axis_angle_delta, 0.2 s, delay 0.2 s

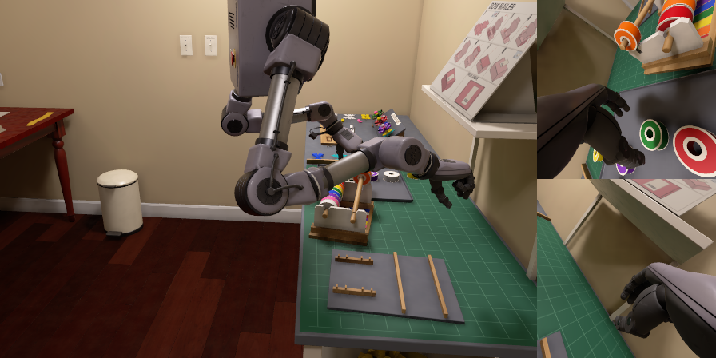R 410 -310 217, 42 0 -91, 88 25 41, 30, tips 15 24 124, 22 69 125, 5 69 126, -11 40 66, -27 38 59. L 366 275 90, 32 17 -93, -51 86 -1, 73, tips 15 -2 125, 24 -90 125, 5 -91 126, -11 -40 66, -27 -38 59. Base. Camera -200 -1217 670, 16 91 -38, 99 -17 0

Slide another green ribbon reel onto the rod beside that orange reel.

right position: 0.0 0.0 0.0; thumb: 0.0 0.0 0.1; index: 0.0 0.0 0.0; ring: 0.0 0.0 -0.1; little: 0.0 0.0 0.0
left position: 0.0 0.4 -2.6; rotation: 0.72 -0.66 -0.22 2.3; gripper: 7.4; thumb: 0.0 0.0 0.0; index: 0.0 0.0 0.0; middle: 0.0 0.0 0.0; ring: 0.0 0.0 0.0; little: 0.0 0.0 0.0
base: 0.0 0.0 0.0
